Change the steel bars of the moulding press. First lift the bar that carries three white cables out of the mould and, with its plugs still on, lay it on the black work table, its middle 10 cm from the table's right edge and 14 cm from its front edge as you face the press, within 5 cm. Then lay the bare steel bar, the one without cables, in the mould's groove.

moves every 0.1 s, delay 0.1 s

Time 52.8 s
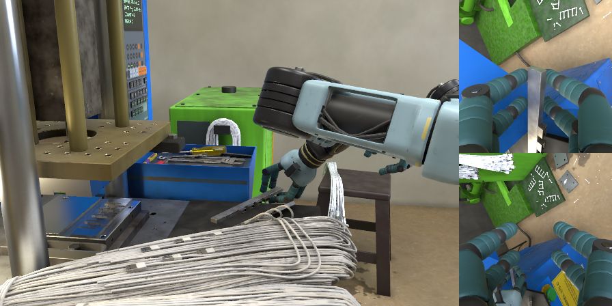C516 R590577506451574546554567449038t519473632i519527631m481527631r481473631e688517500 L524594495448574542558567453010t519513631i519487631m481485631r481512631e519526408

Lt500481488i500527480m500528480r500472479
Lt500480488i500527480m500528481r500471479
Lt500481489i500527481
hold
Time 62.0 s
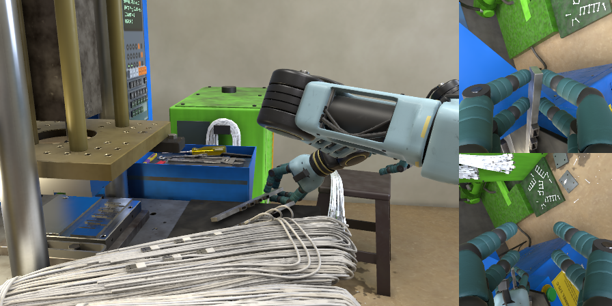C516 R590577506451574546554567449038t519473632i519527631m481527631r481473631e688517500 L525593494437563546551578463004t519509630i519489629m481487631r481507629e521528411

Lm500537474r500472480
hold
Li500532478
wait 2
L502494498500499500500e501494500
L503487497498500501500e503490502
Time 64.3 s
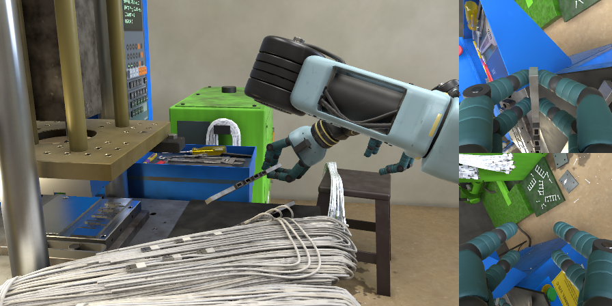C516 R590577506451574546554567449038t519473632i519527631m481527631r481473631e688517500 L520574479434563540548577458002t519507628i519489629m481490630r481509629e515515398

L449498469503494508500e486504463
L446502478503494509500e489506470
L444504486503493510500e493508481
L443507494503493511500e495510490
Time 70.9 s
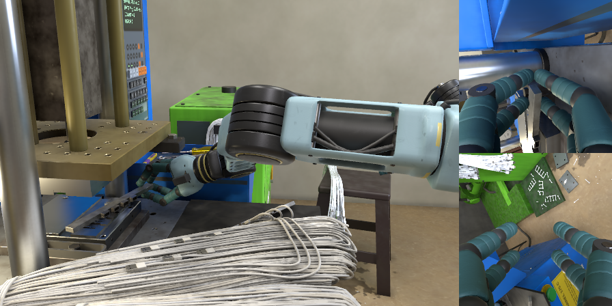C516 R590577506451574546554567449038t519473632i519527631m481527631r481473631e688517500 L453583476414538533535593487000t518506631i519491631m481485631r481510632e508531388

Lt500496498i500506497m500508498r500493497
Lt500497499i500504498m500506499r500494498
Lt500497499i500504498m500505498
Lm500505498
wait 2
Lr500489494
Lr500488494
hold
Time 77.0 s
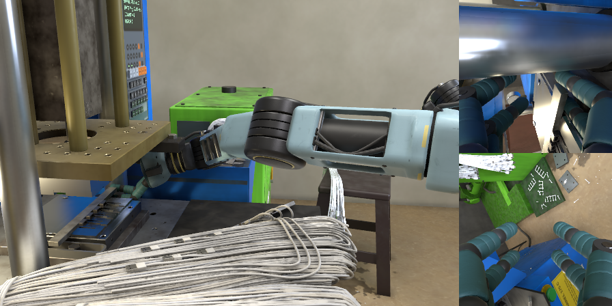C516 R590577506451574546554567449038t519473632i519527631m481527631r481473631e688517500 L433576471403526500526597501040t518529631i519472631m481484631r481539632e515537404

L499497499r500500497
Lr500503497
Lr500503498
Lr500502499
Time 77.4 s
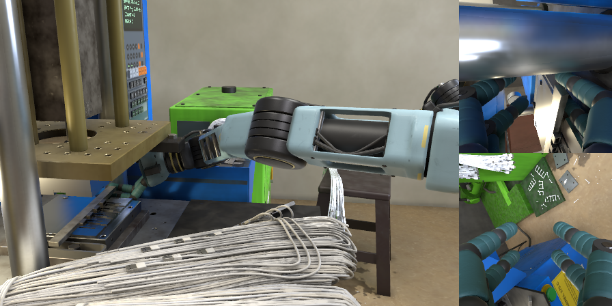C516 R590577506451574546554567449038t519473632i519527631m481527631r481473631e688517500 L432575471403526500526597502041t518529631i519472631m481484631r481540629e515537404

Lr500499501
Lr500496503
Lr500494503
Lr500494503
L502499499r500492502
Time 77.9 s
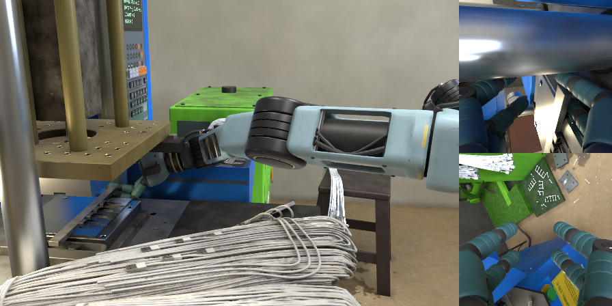C516 R590577506451574546554567449038t519473632i519527631m481527631r481473631e688517500 L432575471403526500526597502041t518529631i519472631m481484631r481542630e515537404

L505499498i500500501r500492501
L507499498t500499501r500492499
L510499498r500498498
L513499498r500504497
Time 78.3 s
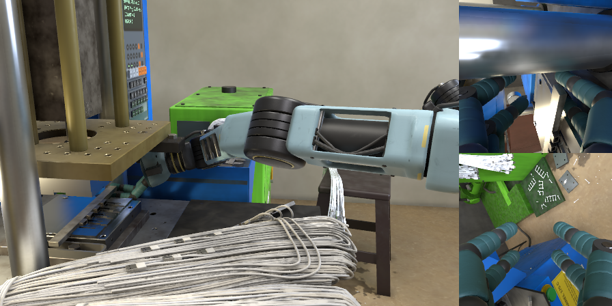C516 R590577506451574546554567449038t519473632i519527631m481527631r481473631e688517500 L433575471403526501526597502041t518529631i519472631m481484631r481537632e515536403

L520499498r500506497
L526499498t500501499r500505496e497492494
L526499499r500503499e499492497
L522499499r500500501
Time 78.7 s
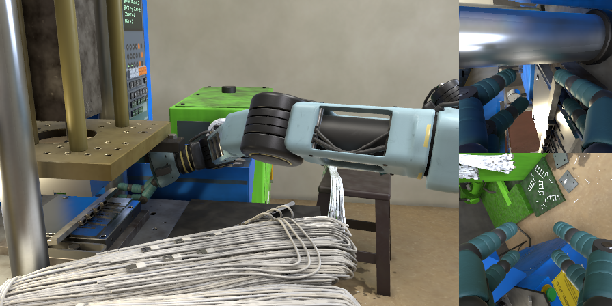C516 R590577506451574546554567449038t519473632i519527631m481527631r481473631e688517500 L439575470403526501526597502040t518528632i519472632m481484631r481542629e513534401

L514500499m500499500r500498503
Lr500498502
hold
Lr500500501
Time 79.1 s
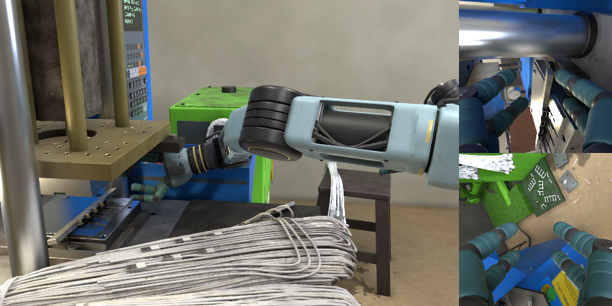C516 R590577506451574546554567449038t519473632i519527631m481527631r481473631e688517500 L445575470403526501526597501041t518529631i519472632m481484631r481542630e513533400

hold
L500499499500500501500
L497498499500500502500
L493497499500500503500
L488496499500500504500
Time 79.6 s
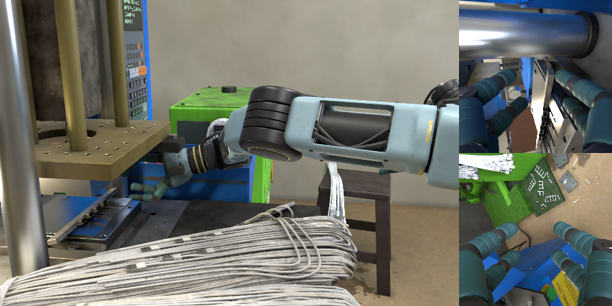C516 R590577506451574546554567449038t519473632i519527631m481527631r481473631e688517500 L444575470403524500524597501041t518529631i519472632m481483631r481542631e513533400

L485495499500500505500
L486495499500500505500
L489496499
L493497499
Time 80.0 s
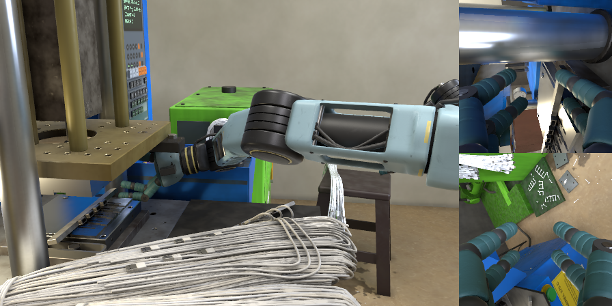C516 R590577506451574546554567449038t519473632i519527631m481527631r481473631e688517500 L438574470402519500519598501041t518529631i519472632m481483631r481542631e514535402

L495498498
L496499499
L497499499
L498499499
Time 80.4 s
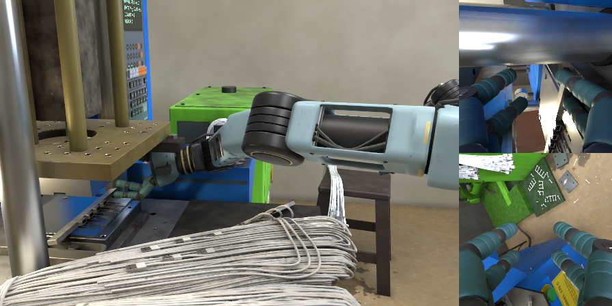C516 R590577506451574546554567449038t519473632i519527631m481527631r481473631e688517500 L437573470402519500519598501041t518529631i519472632m481483631r481542631e514535402

L498499499
Lr500499500
hold
Lr500498500
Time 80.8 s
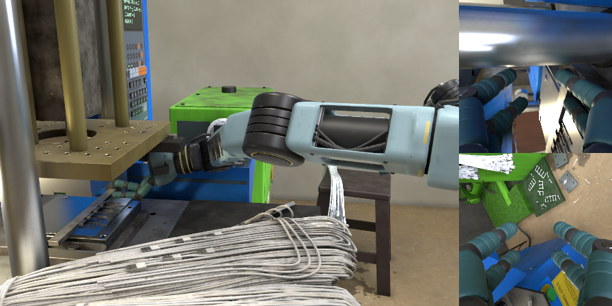C516 R590577506451574546554567449038t519473632i519527631m481527631r481473631e688517500 L436573470402519500519598501041t518529631i519472632m481483631r481542631e514535402

hold
L502499499r500497500
L504499499
L507499499r500497500
L509499499r500498500
L509499499r500501500
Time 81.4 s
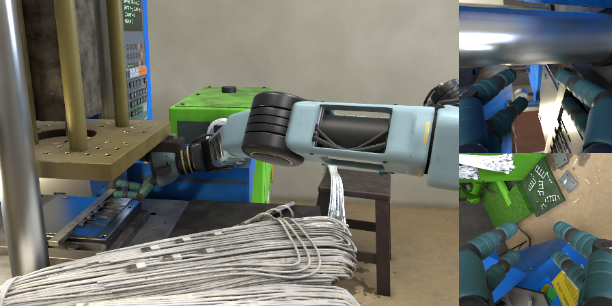C516 R590577506451574546554567449038t519473632i519527631m481527631r481473631e688517500 L437573470402519500519598501041t518529631i519472632m481483631r481540631e514535402

L507499499
Lr500502500
hold
hold
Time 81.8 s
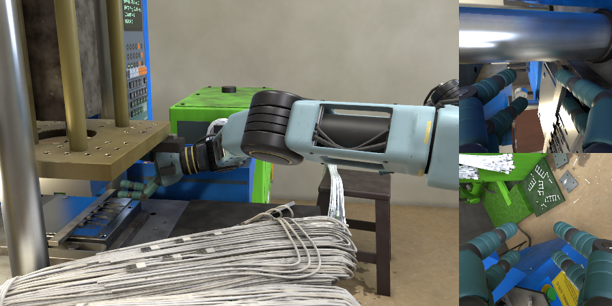C516 R590577506451574546554567449038t519473632i519527631m481527631r481473631e688517500 L439573470402519500519598501041t518529631i519472632m481483631r481541631e514534401

L505501500t500502500i500497499m500486500r500490500
L509503500500501499500r500490500
L516505501
L522505501499502498500i500499500e498495498
L534504501499503497500e498492496
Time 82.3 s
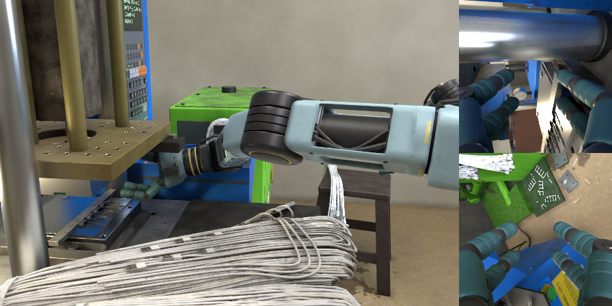C516 R590577506451574546554567449038t519473632i519527631m481527631r481473631e688517500 L442574470402519501519598501045t518530631i519469631m481471631r481533631e513534401

L544503500499503497500m500499500e497490493
L552502500500504496500e497491494
L554500501500504497500e499491497
L554498501499505496500
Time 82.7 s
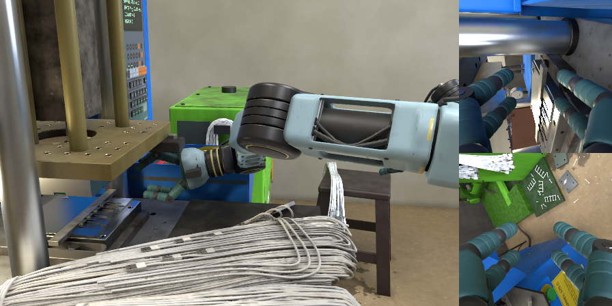C516 R590577506451574546554567449038t519473632i519527631m481527631r481473631e688516500 L455576471403523505523597499045t518531631i519469631m481469631r481531631e512531398

L553494500498506495500
L552489500498508492500
L552484500498511491500
L551481499498512490500e497482487
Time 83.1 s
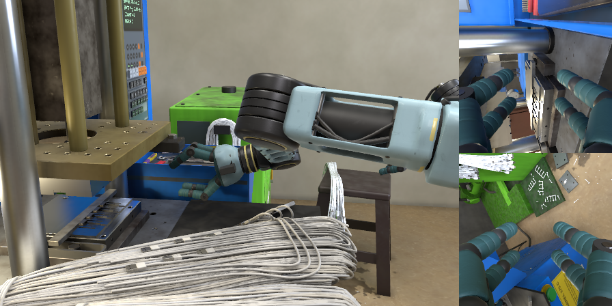C516 R590577506451574546554567449038t519473632i519527631m481527631r481473631e688517500 L474574471405528512528596496045t518531631i519469631m481469631r481531631e511527396

L550480499498513490500e498482488
L543482499498511490500e499484490
L534486500498509492500
L520491499499506495500
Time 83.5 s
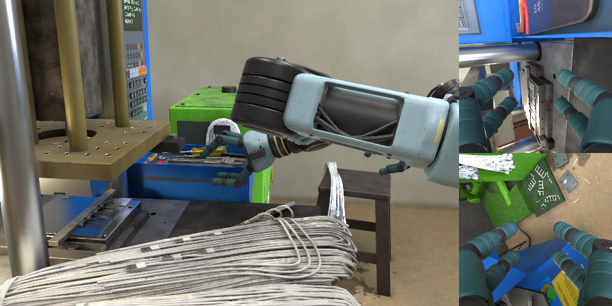C516 R590577506451574546554567449038t519473632i519527631m481527631r481473631e688517500 L491568471412539525538592489045t518531631i519469631m481469631r481531631e510521391

hold
L503499499
hold
hold
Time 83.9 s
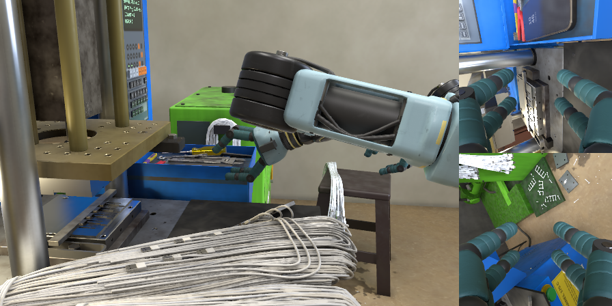C516 R590577506451574546554567449038t519473632i519527631m481527631r481473631e688517500 L496566471415543530541590486045t518531631i519469631m481469631r481531631e510520390

hold
hold
hold
hold
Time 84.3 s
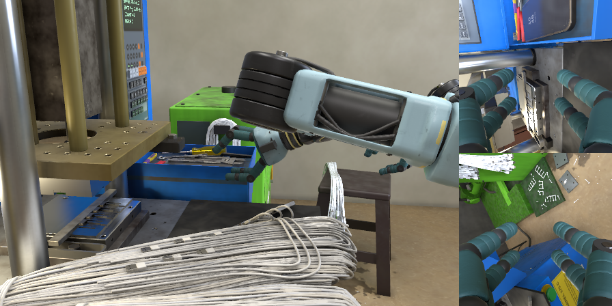C516 R590577506451574546554567449038t519473632i519527631m481527631r481473631e688517500 L496567471415544530541590486045t518531631i519469631m481469631r481531631e510520390

hold
hold
hold
hold
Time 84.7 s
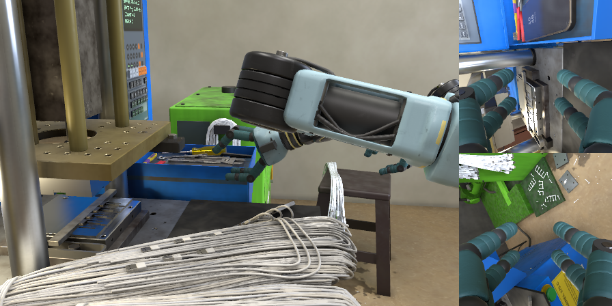C516 R590577506451574546554567449038t519473632i519527631m481527631r481473631e688517500 L496567471415544530541590486045t518531631i519469631m481469631r481531631e510520390

done
